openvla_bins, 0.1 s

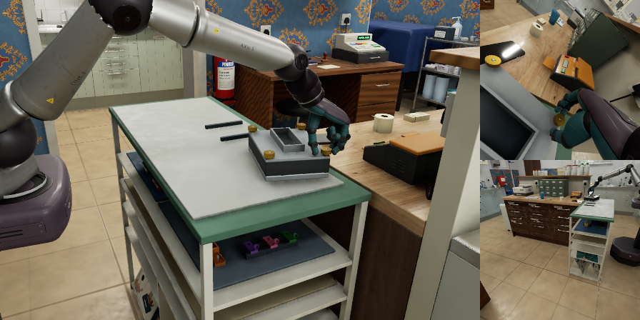R 200 -27 967, -3 92 39, 95 -10 29, 31, tips 15 24 124, 23 70 126, 6 70 125, -10 40 64, -22 40 57. Base. Camera 1294, 2 -92 -40

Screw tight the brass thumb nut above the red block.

129 128 127 129 95 113 83 128 128 128 128 128 128 128 128 128 128 128 128 128 128 128 128 128 128
